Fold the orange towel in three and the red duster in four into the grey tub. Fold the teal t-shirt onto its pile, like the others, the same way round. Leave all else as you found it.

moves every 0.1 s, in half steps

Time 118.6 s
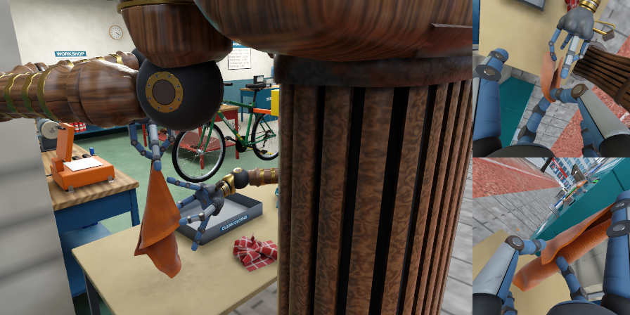C517 R447629490427524436434500575036t500472679i643500660m500528679r354500657e600595518 L433573487500600500595500531000t500510675i616500677m502490673r384500677e371517404

hold
hold
hold
hold
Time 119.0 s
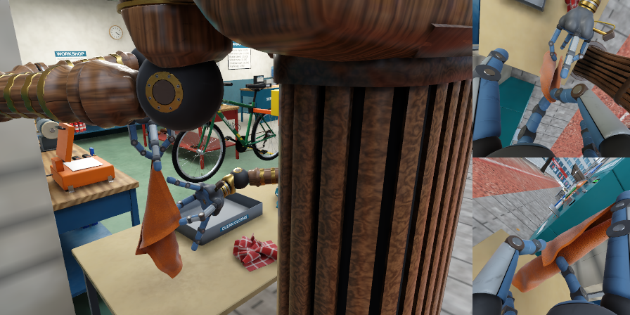C517 R447629490427524436434500575036t500472679i643500660m500528679r354500657e600595518 L433573487500600500595500531000t500510675i616500677m502490673r384500677e371517404

hold
hold
hold
hold
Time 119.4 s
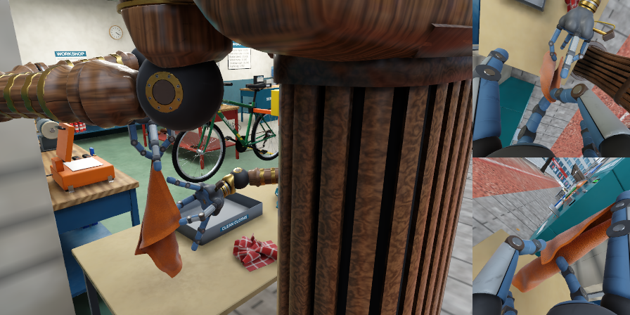C517 R447629490427524436434500575036t500472679i643500660m500528679r354500657e600595518 L433573487500600500595500531000t500510675i616500677m502490673r384500677e371517404

hold
hold
hold
Rt500502500i503500497m500498500
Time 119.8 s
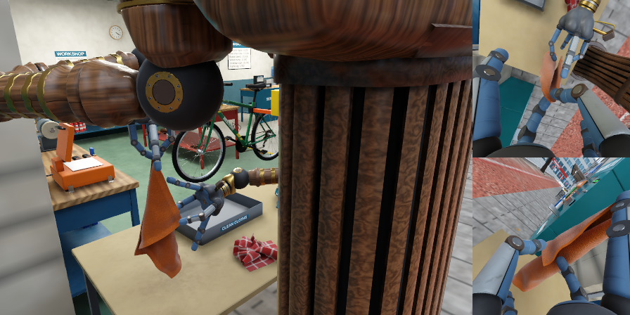C517 R447629490427524436434500575036t500472679i643500660m500528679r354500657e600595518 L433573487500600500595500531000t500510675i616500677m502490673r384500677e371517404

Rt500505500m500496500
Rt500505500m500496500
Rt500505500i503500497m500495500
Rt500505500m500495500
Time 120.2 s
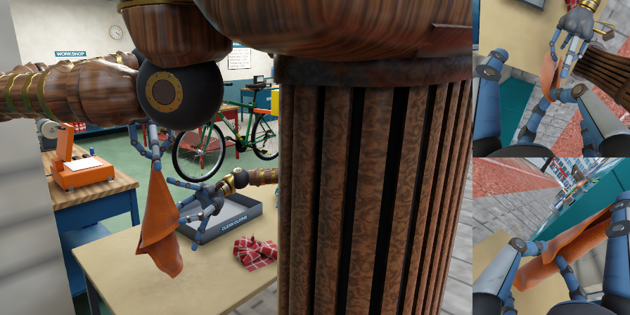C517 R447629490427524436434500575027t500478679i643500661m500524679r354500657e600595518 L433573487500600500595500531000t500510675i616500677m502490673r384500677e371517404

Rt500505500m500495500
Rt500505500m500495500
Rt500505500m500495500
Rt500505500m500495500
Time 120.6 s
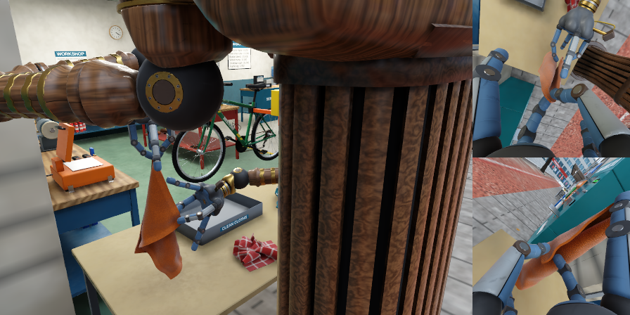C517 R447629490427524436434500575015t500484679i642500661m500518679r354500657e600595518 L433573487500600500595500531000t500510675i616500677m502490673r384500677e371517404

Rt500505500m500495500
Rt500505500m500494500
Rt500505500m500494500
Rt500505500m500494500
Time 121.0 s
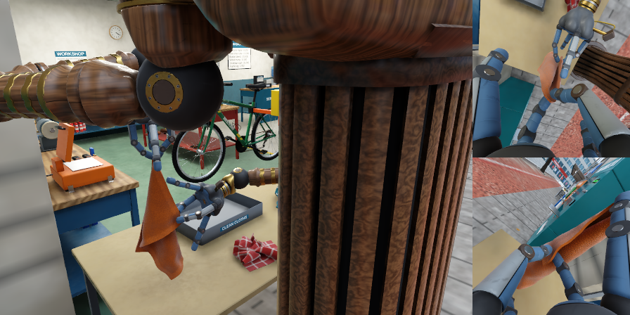C517 R447629490427524436434500575004t500490679i642500661m500513680r354500657e600595518 L433573487500600500595500531000t500510675i616500677m502490673r384500677e371517404

Rt500506499m500493499
Rt500508500m500491501
Rt500511498m500487497
Rt500521487i501500499m500470482r503500503
